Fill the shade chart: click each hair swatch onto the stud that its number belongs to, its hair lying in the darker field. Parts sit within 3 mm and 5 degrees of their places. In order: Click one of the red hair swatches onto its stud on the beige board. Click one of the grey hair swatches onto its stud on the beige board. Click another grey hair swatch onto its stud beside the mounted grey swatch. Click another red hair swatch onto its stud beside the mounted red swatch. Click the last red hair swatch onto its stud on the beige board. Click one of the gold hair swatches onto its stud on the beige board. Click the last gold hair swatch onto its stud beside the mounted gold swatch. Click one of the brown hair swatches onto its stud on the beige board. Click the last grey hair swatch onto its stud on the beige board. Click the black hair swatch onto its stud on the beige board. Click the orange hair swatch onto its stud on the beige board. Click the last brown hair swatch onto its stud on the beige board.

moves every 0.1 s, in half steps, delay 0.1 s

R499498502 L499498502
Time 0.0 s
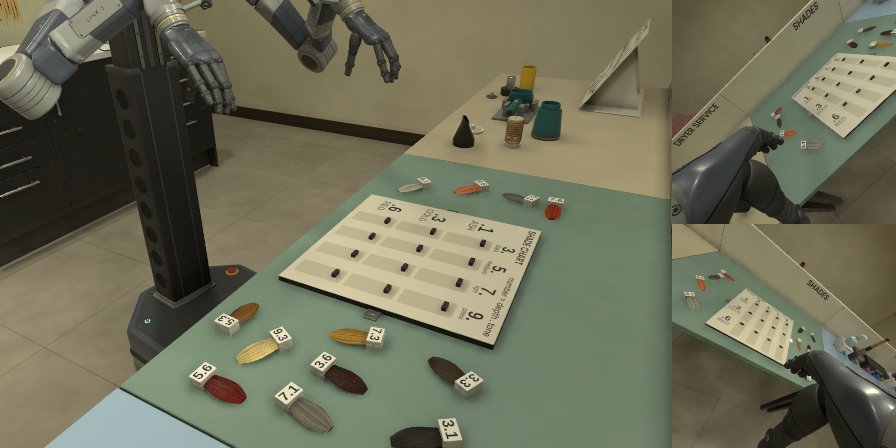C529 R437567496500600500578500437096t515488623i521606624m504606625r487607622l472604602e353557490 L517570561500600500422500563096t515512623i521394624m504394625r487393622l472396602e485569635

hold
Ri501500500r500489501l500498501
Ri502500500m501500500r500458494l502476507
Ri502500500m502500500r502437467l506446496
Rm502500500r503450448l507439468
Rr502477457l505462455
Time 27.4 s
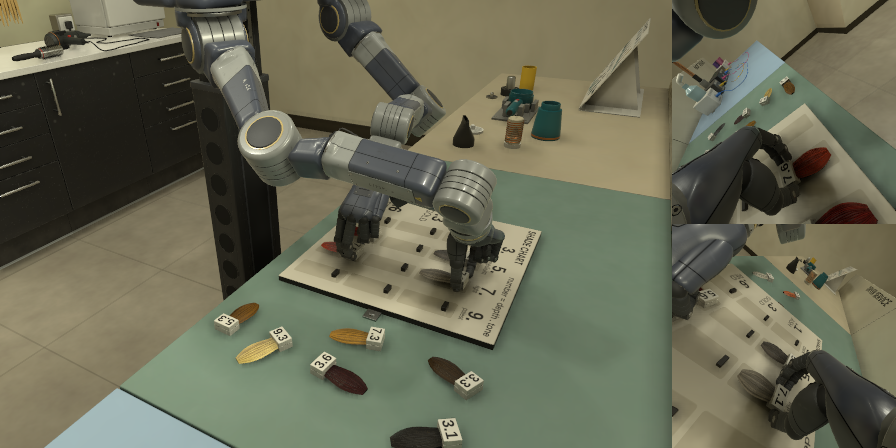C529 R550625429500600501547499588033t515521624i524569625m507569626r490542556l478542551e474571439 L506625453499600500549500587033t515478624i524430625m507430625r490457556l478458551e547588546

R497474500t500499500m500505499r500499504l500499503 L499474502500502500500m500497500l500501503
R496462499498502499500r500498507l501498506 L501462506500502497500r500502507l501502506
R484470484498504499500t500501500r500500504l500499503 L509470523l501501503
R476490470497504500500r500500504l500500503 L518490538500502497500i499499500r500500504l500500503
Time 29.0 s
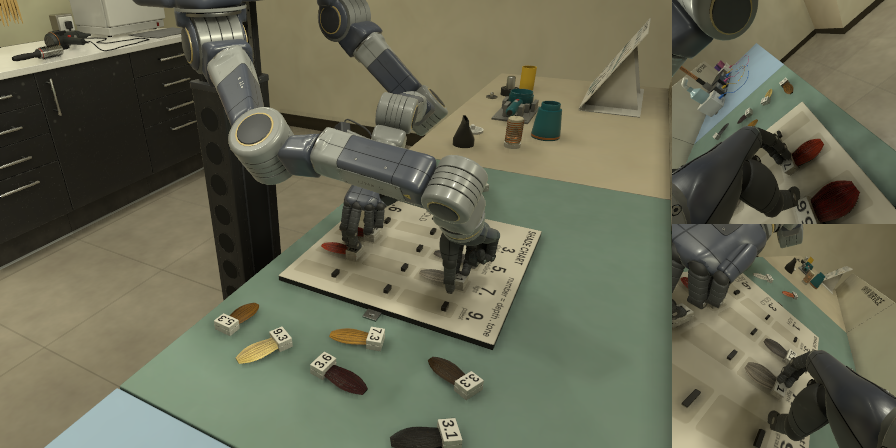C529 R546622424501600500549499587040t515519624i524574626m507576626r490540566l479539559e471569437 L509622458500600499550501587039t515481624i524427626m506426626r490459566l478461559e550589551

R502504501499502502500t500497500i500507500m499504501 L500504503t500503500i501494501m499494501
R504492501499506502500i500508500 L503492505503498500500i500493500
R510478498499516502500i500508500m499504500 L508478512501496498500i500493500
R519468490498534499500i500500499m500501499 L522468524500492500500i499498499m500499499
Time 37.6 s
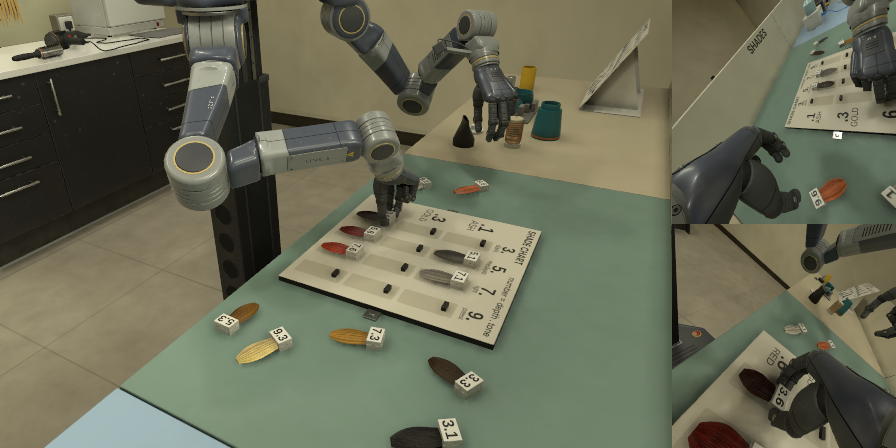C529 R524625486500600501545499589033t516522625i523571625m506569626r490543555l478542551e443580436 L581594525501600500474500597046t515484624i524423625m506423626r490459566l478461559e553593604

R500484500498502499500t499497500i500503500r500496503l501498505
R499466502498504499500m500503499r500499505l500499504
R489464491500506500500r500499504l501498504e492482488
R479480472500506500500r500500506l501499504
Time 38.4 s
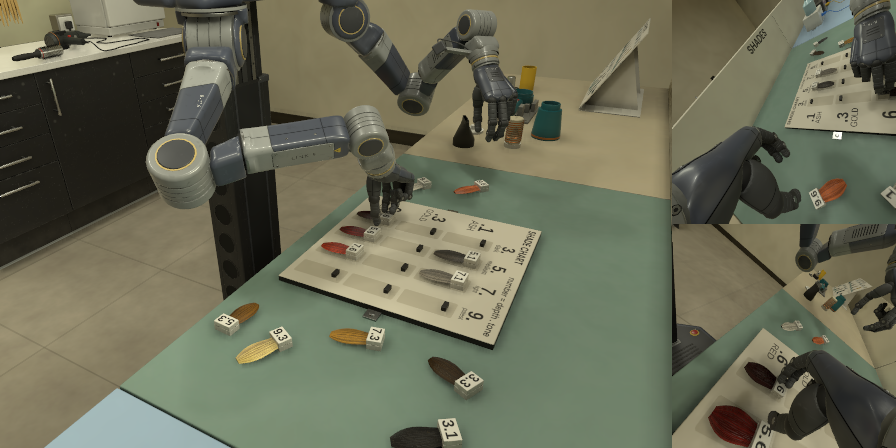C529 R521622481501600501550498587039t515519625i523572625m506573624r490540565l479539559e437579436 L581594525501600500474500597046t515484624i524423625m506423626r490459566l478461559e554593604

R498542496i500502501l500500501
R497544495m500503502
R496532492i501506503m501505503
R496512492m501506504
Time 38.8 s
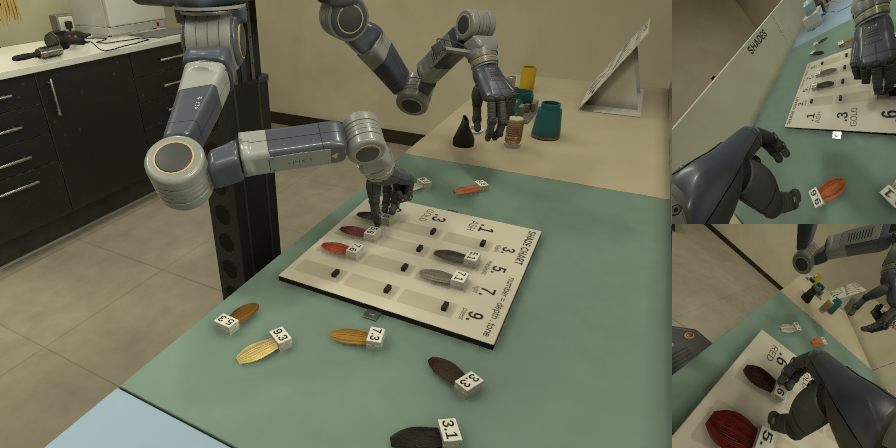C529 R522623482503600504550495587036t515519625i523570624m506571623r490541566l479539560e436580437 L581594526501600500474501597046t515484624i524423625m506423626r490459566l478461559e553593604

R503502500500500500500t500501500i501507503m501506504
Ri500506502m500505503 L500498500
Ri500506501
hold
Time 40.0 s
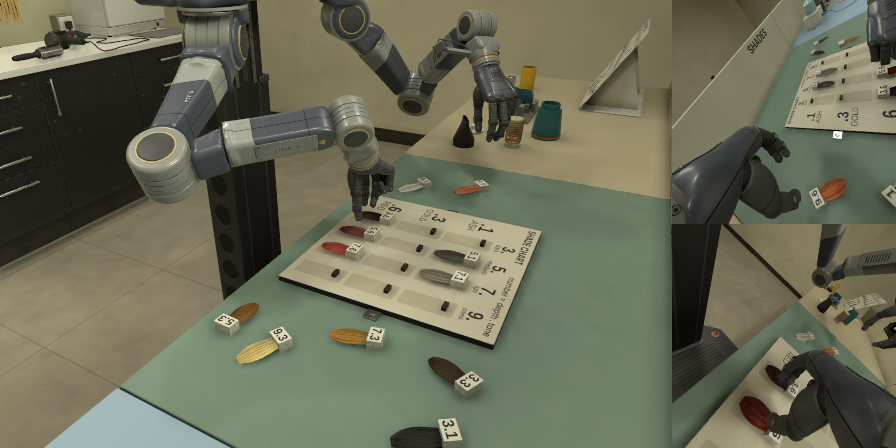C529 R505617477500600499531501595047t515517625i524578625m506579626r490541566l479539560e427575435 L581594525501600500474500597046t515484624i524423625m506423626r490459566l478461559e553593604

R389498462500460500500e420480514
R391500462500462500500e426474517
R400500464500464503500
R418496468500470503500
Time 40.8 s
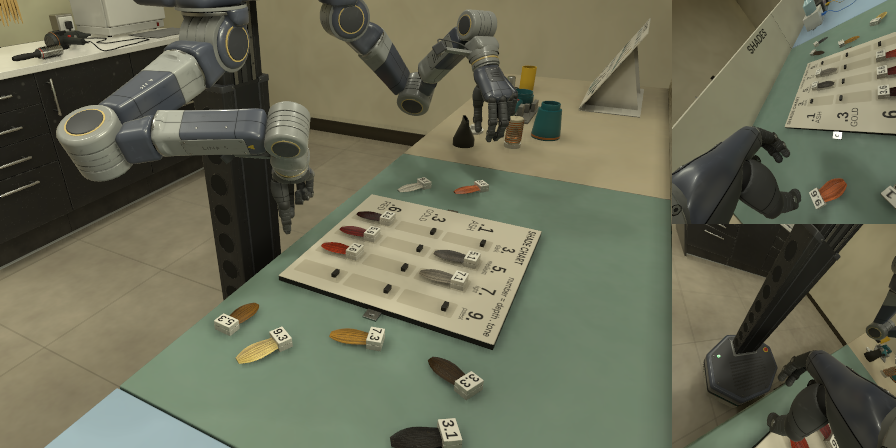C529 R473616464501600499491501600046t515517625i524577625m506578626r490541566l479539560e404568441 L581594525501600500474500597046t515484624i524423625m506423626r490459566l478461559e553593604

hold
hold
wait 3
R500502500
hold
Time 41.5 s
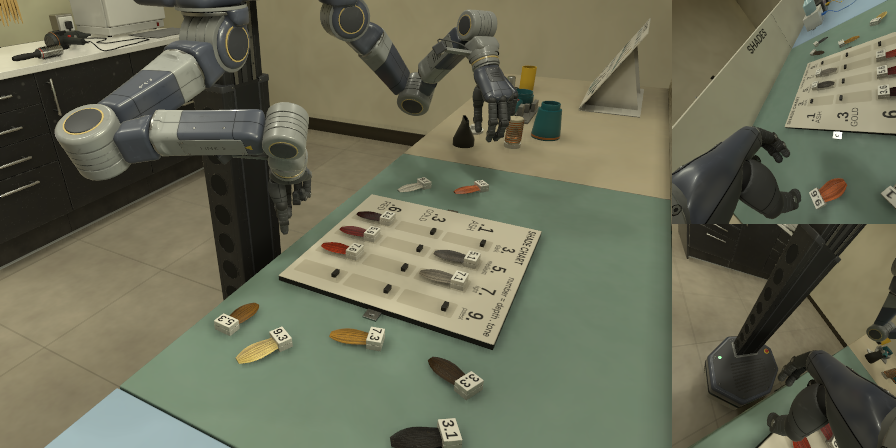C529 R473615464500600499491501600046t515517625i524577625m506578626r490541566l479539560e404568441 L581594525501600500474500597046t515484624i524423625m506423626r490459566l478461559e553593604

hold
hold
B500498502
B500491507
B500480514
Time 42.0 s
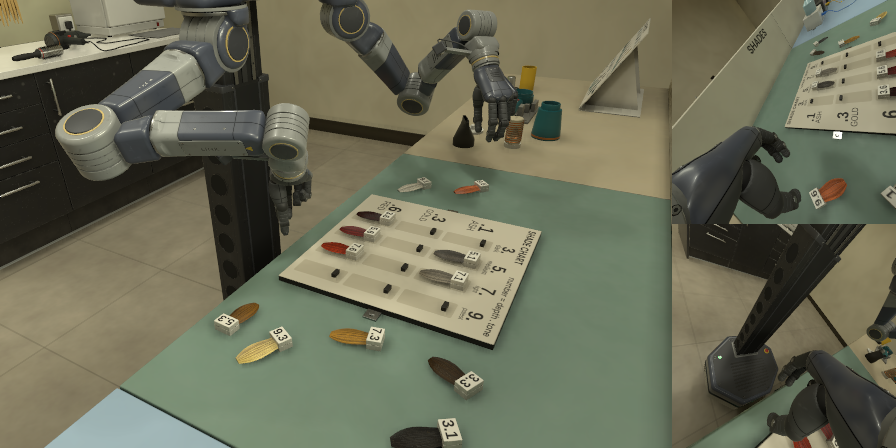C529 R473616463500600499490501600046t515517625i524577625m506578626r490541566l479539560e404568440 L581594526501600500474500597046t515484624i524423625m506423626r490459566l478461559e552593604

B500470522
B501461528
B501453534
B502446539
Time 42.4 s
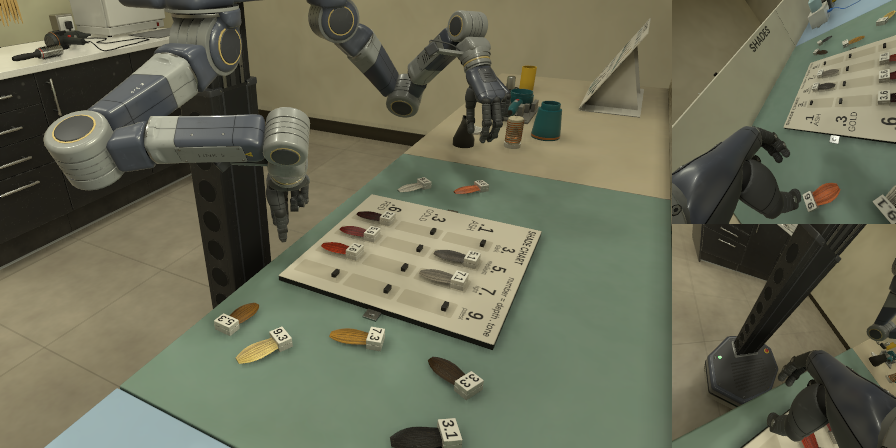C529 R472616455500600499484501599046t515517625i524577625m506578626r490541566l479539560e404568428 L576594524500600500468500595046t515484624i524423625m506423626r490459566l478461559e543593600

B502441544
B503437546
B503434548
B503434548
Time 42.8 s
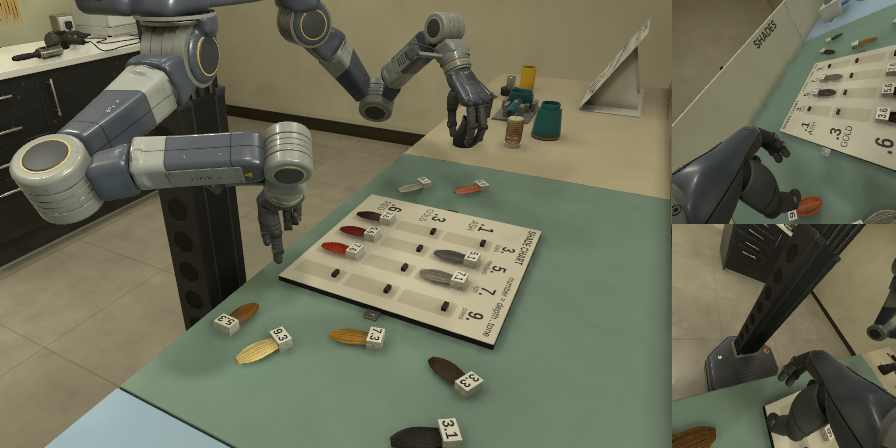C529 R471616436500600499472501596046t515517625i524577625m506578626r490541566l479539560e407568401 L565594518501600500456500590046t515484624i524423625m506423626r490459566l478461559e523593589

B502435548
B502438546
B502442543
B502447538
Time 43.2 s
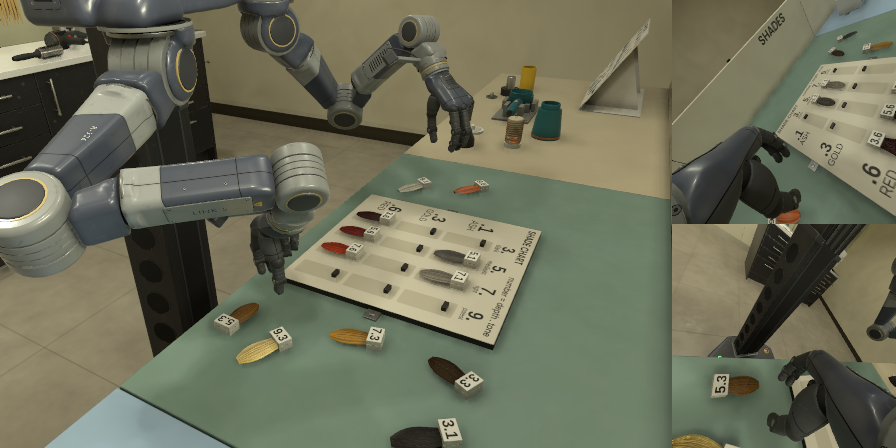C529 R473616413501600500456501590046t515517625i524577625m506578626r490541566l479539560e417568365 L553594508501600500442500582046t515484624i524423625m506423626r490459566l478461559e497593571

B501454533
R499498504 B501463528
B501472521
B500481514
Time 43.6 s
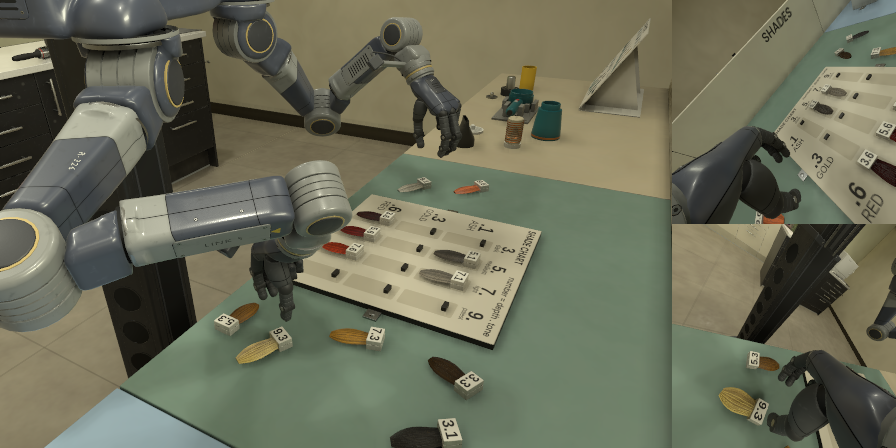C529 R475616400500600500449500586046t515517625i524577625m506578626r490541566l479539560e423568351 L547594502501600500435500576046t515484624i524423625m506423626r490459566l478461559e488593562

hold
hold
hold
hold
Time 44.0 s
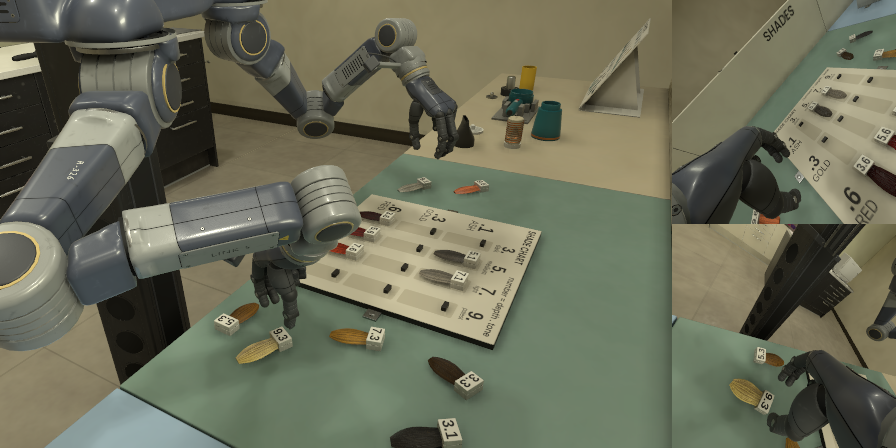C529 R476616397501600500447501585046t515517625i524577625m506578626r490541566l479539560e425568346 L546594501501600500433500575046t515484624i524423625m506423626r490459566l478461559e485593559

hold
hold
hold
hold
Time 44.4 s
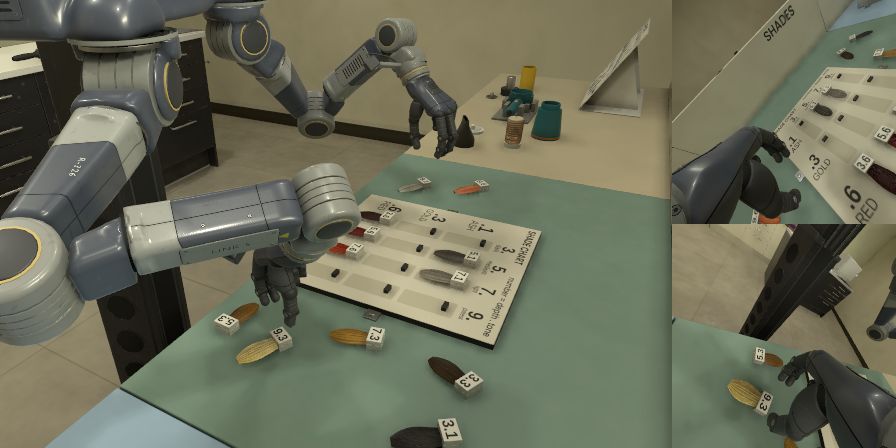C529 R476616397501600500447501585046t515517625i524577625m506578626r490541566l479539560e425568346 L546594501501600500433500575046t515484624i524423625m506423626r490459566l478461559e485593559

hold
R497512500
R497524500
R496530499502500501500
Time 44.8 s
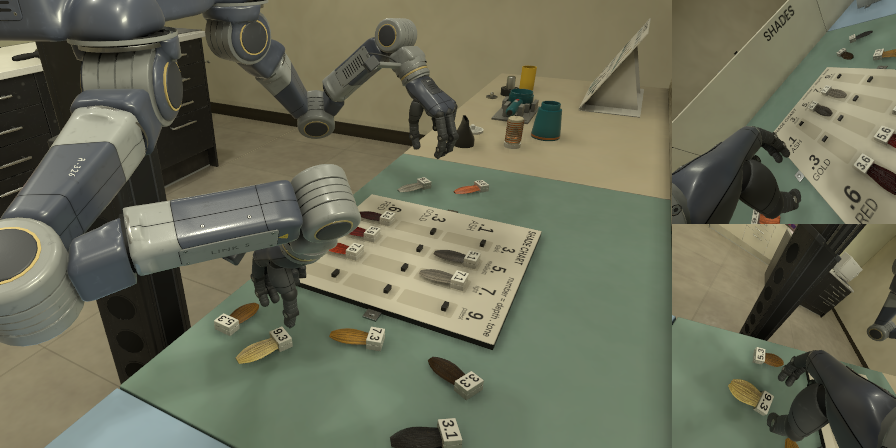C529 R476617397501600499447501585046t515517625i524577625m506578626r490541566l479539560e425569346 L546594501501600500433500575046t515484624i524423625m506423626r490459566l478461559e485593559

R496530499
R497522500
R499510502
R499502502
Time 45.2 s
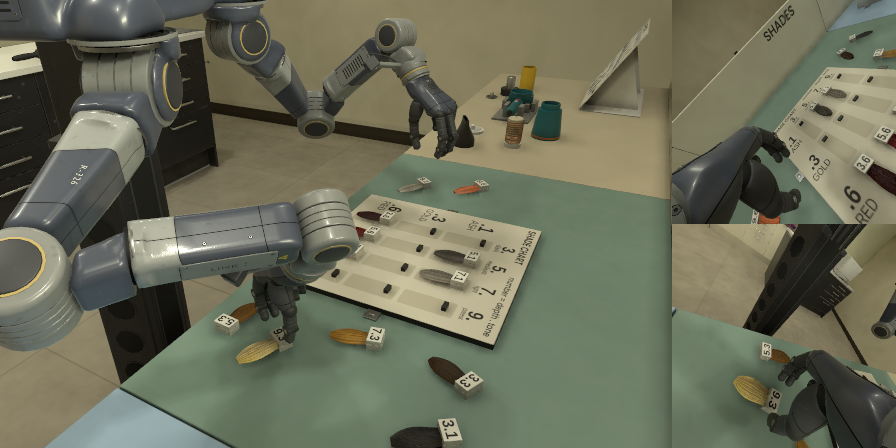C529 R476623397500600500447500585046t515517625i524577625m506578626r490541566l479539560e424572348 L546594501501600500433500575046t515484624i524423625m506423626r490459566l478461559e485593559

hold
hold
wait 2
R499514502
R499526502498502499500t500504500i500496500m500495500
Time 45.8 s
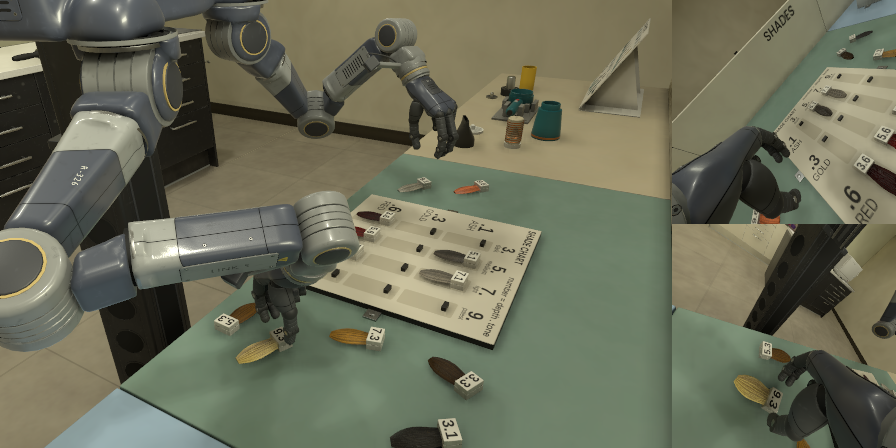C529 R476625397500600500447500584046t515517625i524577625m506578626r490541566l479539560e424572348 L546594501501600500433500575046t515484624i524423625m506423626r490459566l478461559e485593559

R497524500t500505500i500495500m500494500
R497514500i500495500m500494500
Rt500505500i500495500m500494500
Rt500505500i500495500m500494500
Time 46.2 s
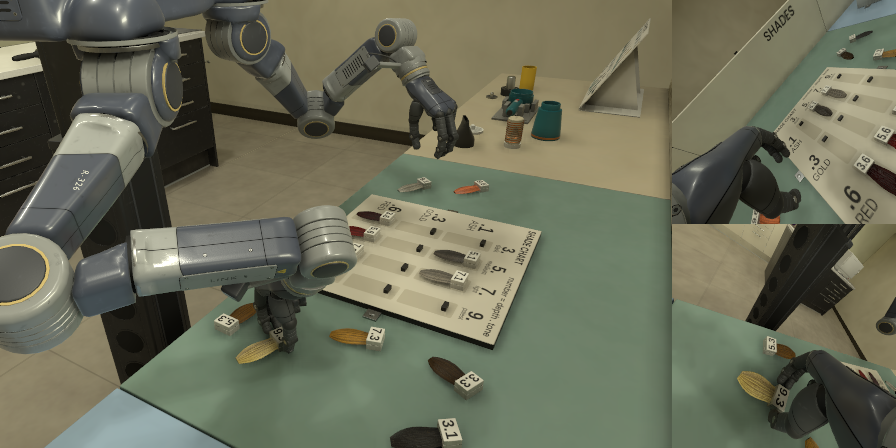C529 R476628397500600500447501585036t515521625i524572625m506572626r490541566l479539560e423574349 L546594501501600500433500575046t515484624i524423625m506423626r490459566l478461559e485593559

Rt500505500i500495500m500494500
Rt500501500i500495500m500499500
Rt500503499i500499500m500498499
Rt501511498i499497499m500495498r500500499l500501499
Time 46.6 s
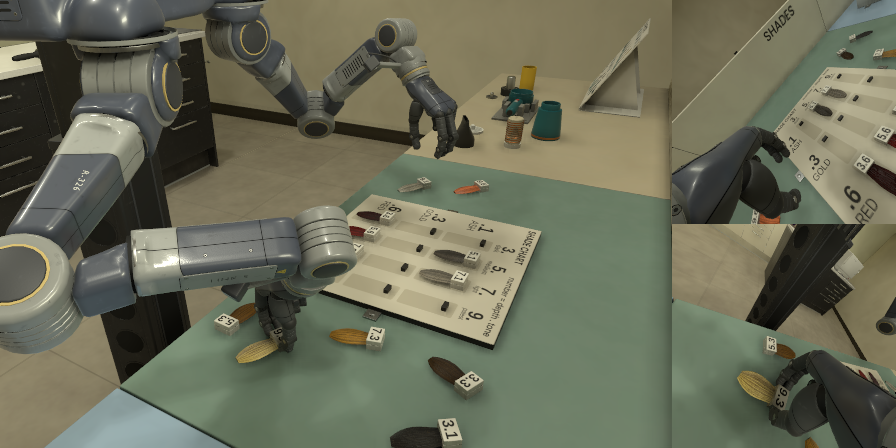C529 R476628397500600500447501585030t515523625i524567626m507568626r490541566l479539560e423574349 L546594501501600500433500575046t515484624i524423625m506423626r490459566l478461559e485593559

Rt501519495i499494498m499491497r500500497l501500497
Rt502522494i499491497m499489496l501500497
Ri499490497r500500497l501500497
Rm500488496r500500497l501500497
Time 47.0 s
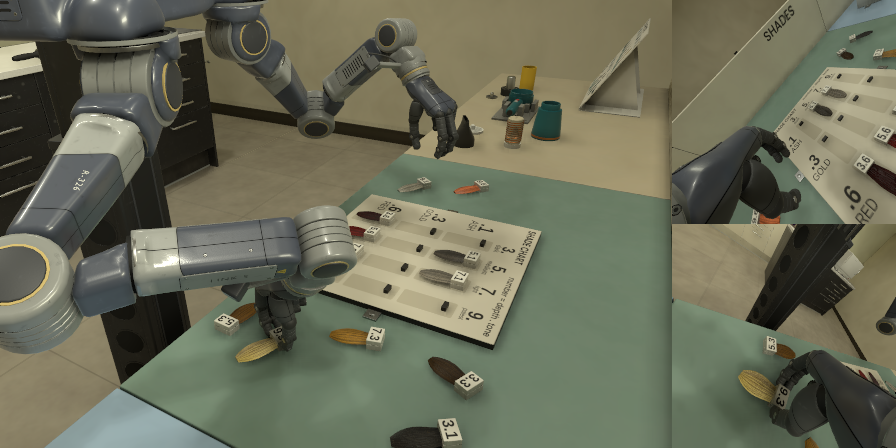C529 R476628397500600500447501585027t515526624i524568625m506567626r491540563l479539557e423574349 L546594501501600500433500575046t515484624i524423625m506423626r490459566l478461559e485593559

R499496502
R500474503t501521494r499500497l500500498
R506452508500504500500e512480489
R522446524500518500500m499489496r500501497l500501498
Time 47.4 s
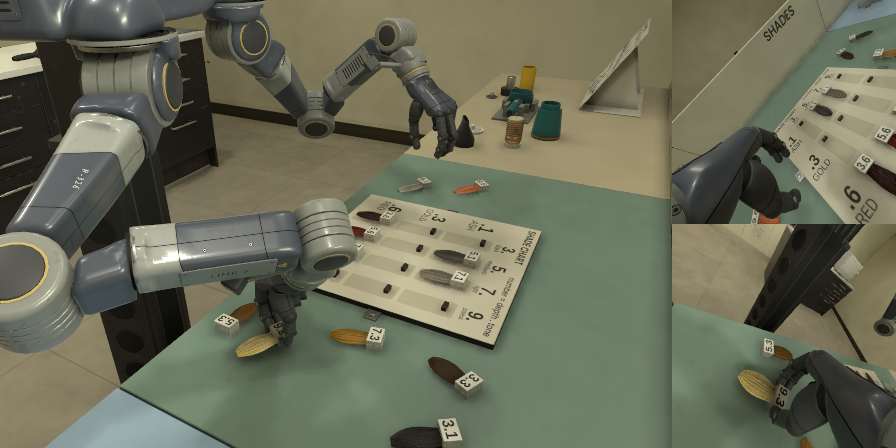C529 R477623398500600500448501586027t515525625i524567625m507567626r490540559l479539554e424572348 L546594501501600500433500575046t515484624i524423625m506423626r490459566l478461559e485593559

R539452543500534500500
R567468564500552500500
R588484576500566500500r499501498l500501499
R599494575500574500500e561522512
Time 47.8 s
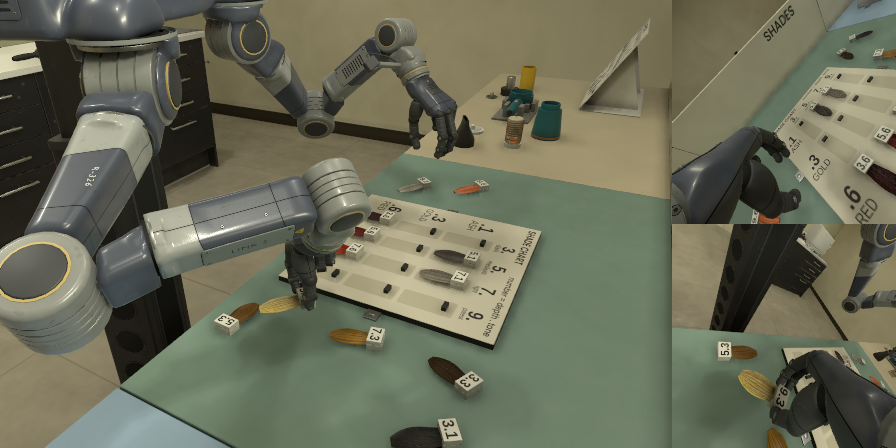C529 R491616410500600499482501598027t515525625i524567625m506567626r490541557l479540552e433574349 L546594501501600500433500575046t515484624i524423625m506423626r490459566l478461559e485593559

R600498568500574500500e559516513
R594504555501568498500r500502499l500501499e552516515
R585508542500562497500e545514514
R566512527500550497500
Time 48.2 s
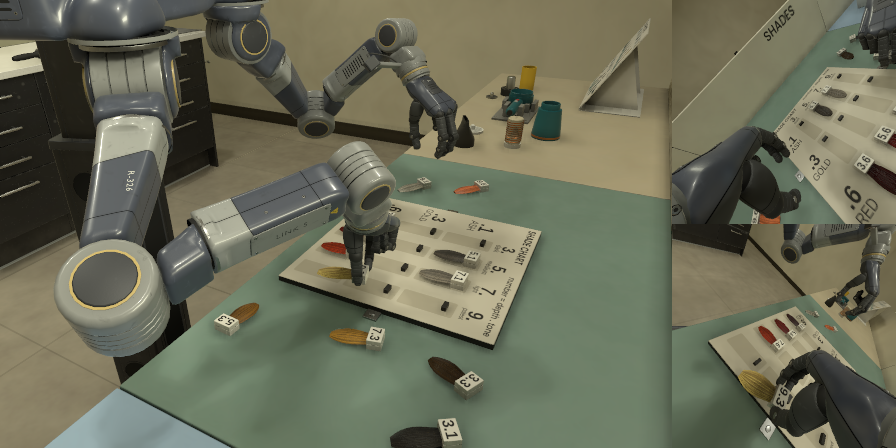C529 R509616422499600500528501596027t515525625i524567625m506567626r490543556l478541551e443577351 L546594501501600500433500575046t515484624i524423625m506423626r490459566l478461559e485593559

R547514516500534497500
R525512508500520497500
R509506502500510497500
hold
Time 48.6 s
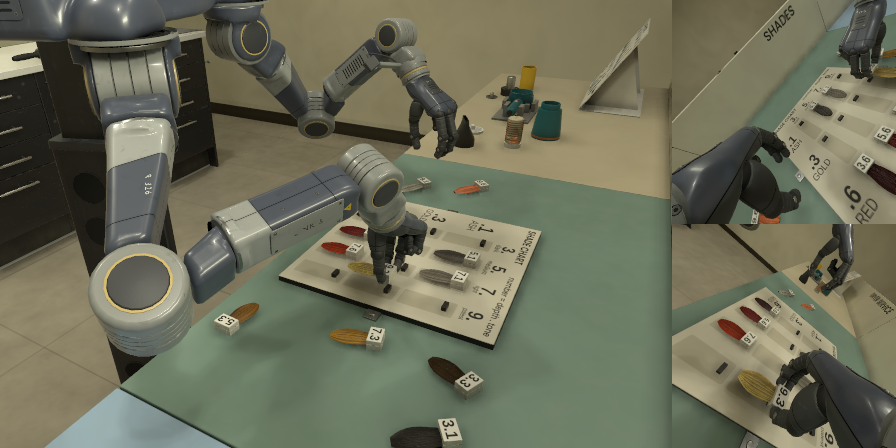C529 R518619425499600500549501587027t515525625i524567625m506567626r490543556l478542551e449579353 L546594501501600500433500575046t515484624i524423625m506423626r490459566l478461559e485593559

R500500500
R500500500500500500500
hold
hold
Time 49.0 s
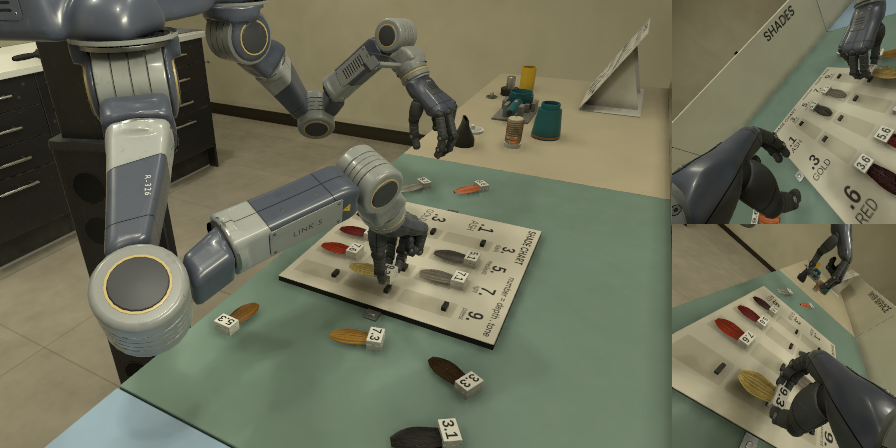C529 R518619425500600500549500587027t515525625i524567625m506567626r490543556l478542551e449580353 L546594501501600500433500575046t515484624i524423625m506423626r490459566l478461559e485593559

R497514500498498499500
R499526502498496499500t501516496i499493498m500492497
R499528502t500505499i500498500m500497499
R497524503t500499500i500501500m500501500
